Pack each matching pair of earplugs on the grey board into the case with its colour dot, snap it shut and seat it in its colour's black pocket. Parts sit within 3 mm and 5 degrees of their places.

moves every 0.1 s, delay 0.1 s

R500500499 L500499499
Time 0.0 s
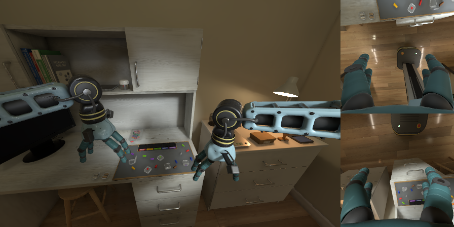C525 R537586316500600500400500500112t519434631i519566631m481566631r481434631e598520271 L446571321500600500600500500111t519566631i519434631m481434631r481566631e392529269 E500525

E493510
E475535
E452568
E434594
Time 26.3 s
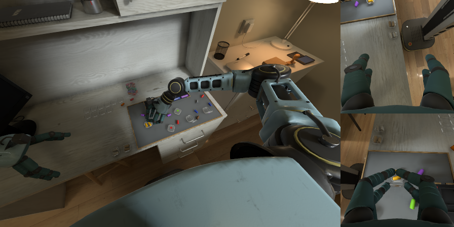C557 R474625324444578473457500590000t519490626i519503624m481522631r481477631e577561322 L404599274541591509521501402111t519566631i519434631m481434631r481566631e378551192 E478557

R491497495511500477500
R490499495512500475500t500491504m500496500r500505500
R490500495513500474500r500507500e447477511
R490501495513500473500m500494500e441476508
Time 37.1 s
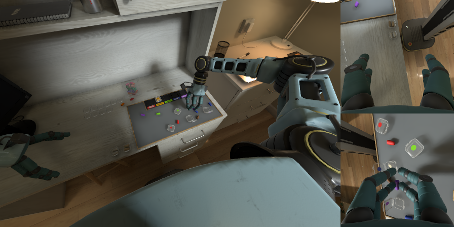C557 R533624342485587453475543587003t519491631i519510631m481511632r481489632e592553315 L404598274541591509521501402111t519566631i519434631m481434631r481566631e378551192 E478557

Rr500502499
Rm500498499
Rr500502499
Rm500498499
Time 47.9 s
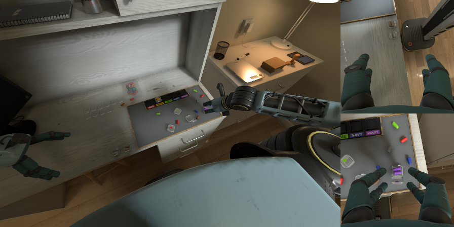C557 R554621339488587548597500525044t519470631i519530631m481529631r481470631e621552269 L404599274541591509521500402111t519566631i519434631m481434631r481566631e378551193 E478557

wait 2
R500505501
R500510501500501500500
R499513502
R499513502500501501500t500505500i500494500m500495500r500505500
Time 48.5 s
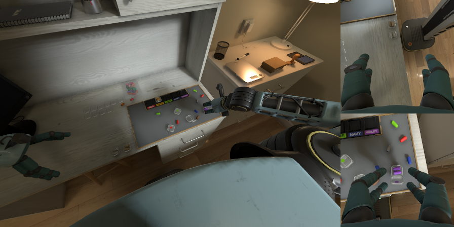C557 R554623340488587548597500525044t519470631i519530631m481529631r481470631e620552272 L404599274541591509521501402111t519566631i519434631m481434631r481566631e378551193 E478557

R500510501i500490500r500510500
Rt500505500i500495500m500495500
Rt500505500i500495500m500495500r500504500
R500500499t500501500i500499500m500498500
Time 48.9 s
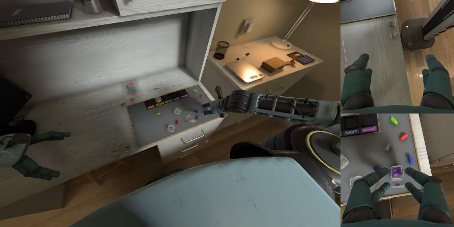C557 R554626340488587549597501524032t519475631i519523631m481526631r481477631e620552273 L404599274541591509521500402111t519566631i519434631m481434631r481566631e378551193 E478557

Rt500507498i500489497m500488497r500510497
Rt500514494i500478491m500476491r500523491
Rt500519492i500471486m500468486r500531486
R501500499499500499500t500513494i500480490m500471487r500529487
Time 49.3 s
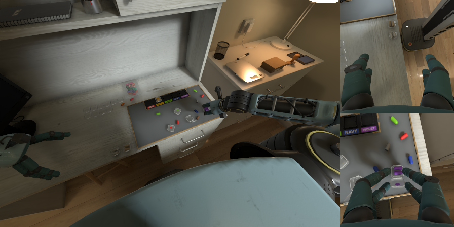C557 R554626340488587548597501524007t519486628i519509627m481523631r481478630e620552273 L404599274541591509521500402111t519566631i519434631m481434631r481566631e378551193 E478557

R500499502493500498500t500502499i500495498m500476490r500524490
R500498505487500497500t500489505i500518508m500497500r500502501
R498498508480500495500i500518508m500496501r500503501
R497498509475500494500
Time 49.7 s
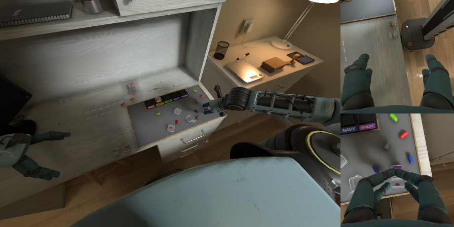C557 R554626341490591540597500524007t519486628i519508627m481524631r481477631e618552279 L404599274541591509521501402111t519566631i519434631m481434631r481566631e378551193 E478557

R497499510472500493500m500494500r500506500
R497501510471500493500t500499501m500493499
R497502510472500493500m500492498r500507499
R497503510472500493500r500508498
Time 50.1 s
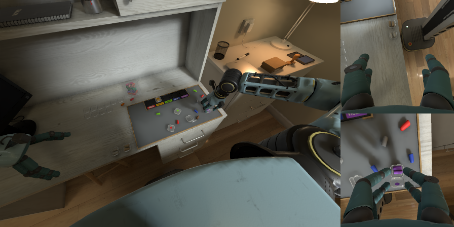C557 R554627344497599513597500524023t519480631i519519631m481524632r481476632e613551291 L404599274541591509521501402111t519566631i519434631m481434631r481566631e378551193 E478557

R497504509472500493500m500491498e465497546
R497505509472500493500t500497500i500503500m500494498r500506498e461498544
R497505509475500494500
R497505509481500495500m500494497r500506497
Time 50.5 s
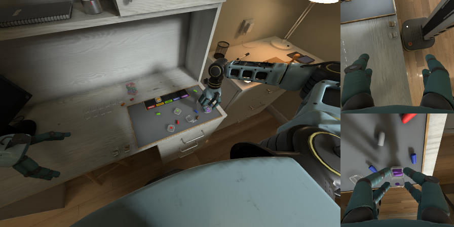C557 R553629346506597475597500524026t519478631i519521631m481523632r481476632e599551310 L404599274541591509521501402111t519566631i519434631m481434631r481566631e378551192 E478557

R497505509496500499500
R498504510512500503500m500494497
R499503509525500506500
R499502507533500508500t500501500i500499500m500497499r500504499
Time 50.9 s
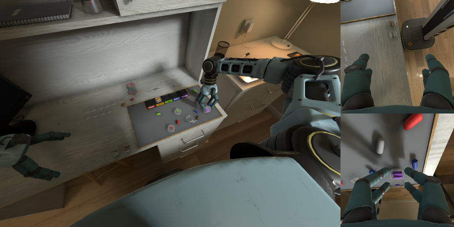C557 R552630350506596472597500524030t519477631i519523631m481523631r481476631e598551310 L404599274541591509521500402111t519566631i519434631m481434631r481566631e379551192 E478557

R499501505535500509500t500506499i500491498m500491498r500509498
R499501503535500509500t500513496i500481493m500481494r500519494
R499500501529500508500t500518492i500473487m500471488r500529488
R499501500522500506500t500513495i500481491m500474490r500527490
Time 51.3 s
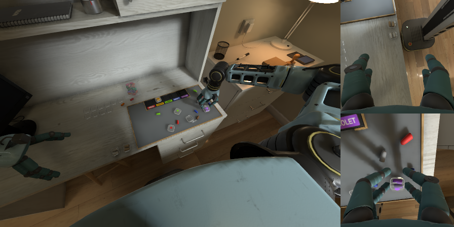C557 R551631353497599512597500524010t519485629i519511628m481523631r481477631e609551299 L404599274541591509521501402111t519566631i519434631m481434631r481566631e378551192 E478557

R499502500513500504500t500491503i500513505m500497500r500503500
R499505500t500489505m500497501r500504500
Rm500496500
Rm500494500r500506500
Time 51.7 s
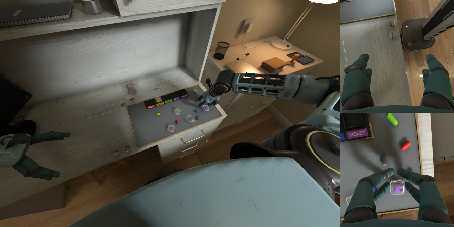C557 R551632354493596526597500524017t519482630i519515630m481524632r481476632e611552295 L404599274541591509521500402111t519566631i519434631m481434631r481566631e378551192 E478557

Rm500493499r500507499
hold
Rm500492498r500508498
Rm500491498r500509498
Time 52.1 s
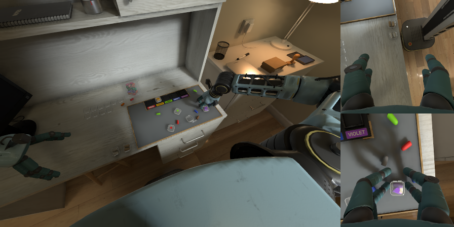C557 R551632354493596527597501524023t519480631i519520631m481524632r481476632e611552295 L404599274541591509521501402111t519566631i519434631m481434631r481566631e378551192 E478557

hold
R501493499m500490497r500510497
R501481499m500489497
R497473501500492500500t500497500i500503500m500492497r500508497
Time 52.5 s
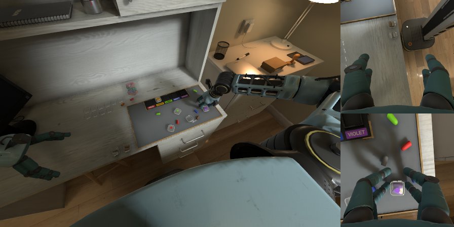C557 R551631353493596526597501524023t519480631i519520631m481523632r481477632e612552294 L404599274541591509521500402111t519566631i519434631m481434631r481566631e378551192 E478557

R490474505499478500500m500492497
R484481509499463499500
R479490512498451499500
R476496513498444499500m500491497r500509497
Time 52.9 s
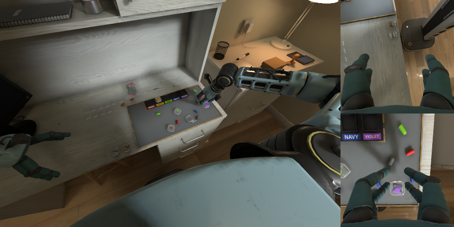C557 R547623356487596523587500550029t519478631i519522631m481523631r481477631e610551296 L404599274541591509521501402111t519566631i519434631m481434631r481566631e378551193 E478557

R476498513499440499500e480496527 Le500501500
R476499512499439499500e477495529
R478499511500438498500e474495530
R479499510500439498500
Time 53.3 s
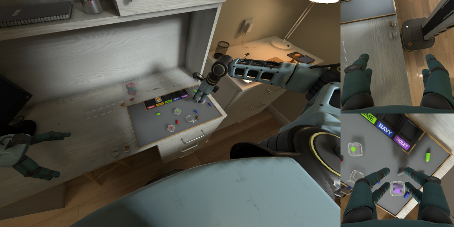C557 R540623359478597509543501591029t519477631i519523631m481523631r481477631e605550303 L404599274541591509521501402111t519566631i519434631m481434631r481566631e378551192 E478557

R480500510501439498500
R481500510501439499500m500490498
R483500510501438499500
R484499511501438499500r500510497e463499525
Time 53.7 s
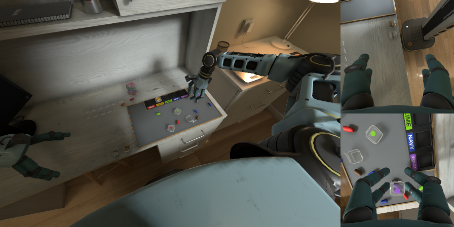C557 R533623363480598493472501596029t519477631i519523631m481523631r481477631e595550313 L404599274541591509521501402111t519566631i519434631m481434631r481566631e378551192 E478557

R486499512502439498500
R487499513503439499500m500490497
R488500513503439499500
R488500514503440499500
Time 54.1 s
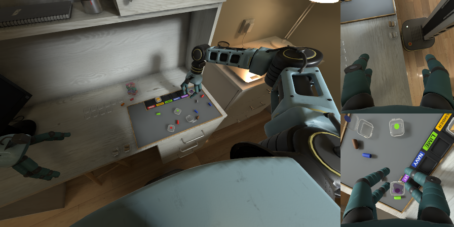C557 R527623367492598483410500544029t519477631i519523631m481523631r481477631e580550322 L404599274541591509521501402111t519566631i519434631m481434631r481566631e379551192 E478557

R489500515503441500500m500489497e467502512
R491503514503447500500e472502509
R493505512502458500500e477502506
R496510508502472500500e484504504
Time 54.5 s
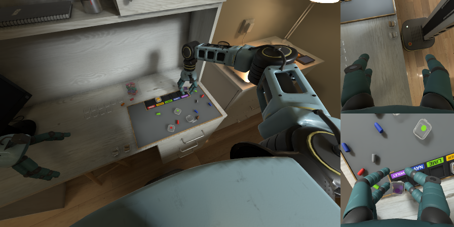C557 R524623372503599484402500479029t519477631i519523631m481523631r481477631e571551325 L404599274541591509521501402111t519566631i519434631m481434631r481566631e379551192 E478557

R498516504r500511498
R499516502
R500511500
Rm500488497r500511497
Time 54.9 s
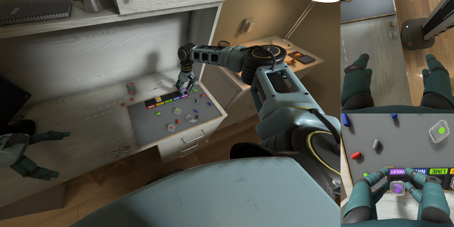C557 R523628374506599486408500462029t519477631i519523631m481523631r481477631e568552326 L404598274541591509521501402111t519566631i519434631m481434631r481566631e379551192 E478557

R501501499
R501499499500500500500
hold
hold
R501500498m500488496
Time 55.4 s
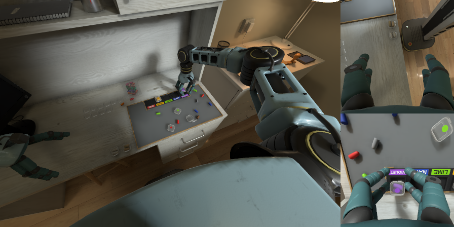C557 R523628374506599486408500462029t519477631i519523631m481523631r481477632e568552326 L404598274541591509521501402111t519566631i519434631m481434631r481566631e379551192 E478557

R502501497
R502502497r500512496
R501503498
R501504499
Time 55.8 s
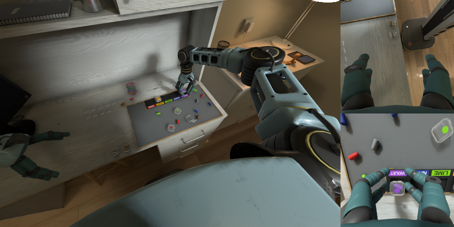C557 R523629374506599486408500462029t519477631i519523631m481523631r481477631e568553326 L404598274541591509521501402111t519566631i519434631m481434631r481566631e379551192 E478557

R501504499
R501504499
R501503499
R500502499m500487496
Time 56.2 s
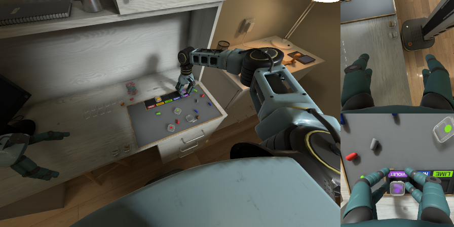C557 R523630374506599486408500462029t519477631i519523631m481523631r481477631e568553326 L404598274541591509521501402111t519566631i519434631m481434631r481566631e379551192 E478557

R500501500t500494500i500506500m500493497r500506497
Rm500495498r500504497
Rm500496498r500503497
Ri500503500m500497498r500503498
